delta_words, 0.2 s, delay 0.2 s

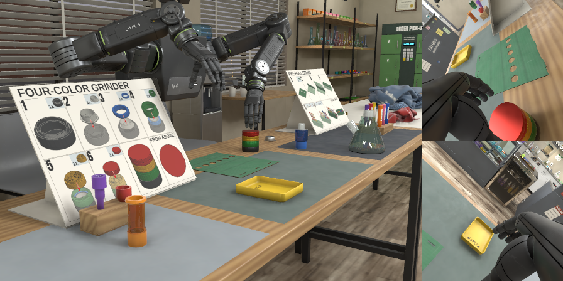R -13 71 1175, 0 100 0, 83 0 -56, 81, tips 13 -10 103, 18 89 104, 3 89 105, -11 90 102, -24 88 86. L 133 221 1528, 0 100 0, 19 0 98, 74, tips 13 4 104, 17 -83 105, 4 -83 105, -11 -83 102, -24 -83 88. Base. Camera 319, 0 18 98, 100 0 0

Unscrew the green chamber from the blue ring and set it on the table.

R right 0 L down 36 tipaway 0 close 35t499482500i500519500m500516500r500514500l500514503 B500500500
